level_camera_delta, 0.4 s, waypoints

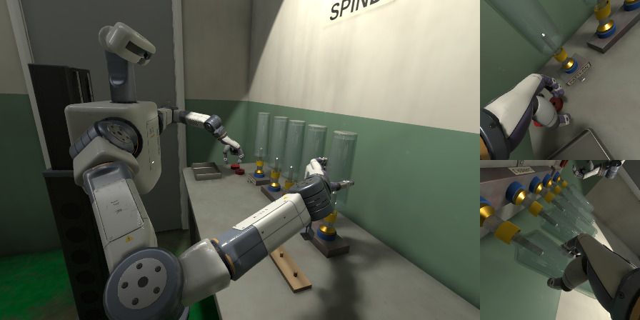R 286 221 574, 91 2 42, -42 0 91, 66, tips 15 7 125, 21 91 128, 5 85 125, -12 86 122, -27 87 110. L -24 353 1096, 0 100 0, -99 0 -14, 44, tips 16 -17 124, 24 -76 125, 6 -77 125, -10 -40 66, -21 -39 59. Base. Camera 1166, 1 30 95, 100 -4 0

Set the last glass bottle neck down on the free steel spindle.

R497499500500500500501t500498500i500502500m500502500r500502500l500502499 L500499500500500500500t500500500i500500500m500500500r500500500l500500500 B500500500
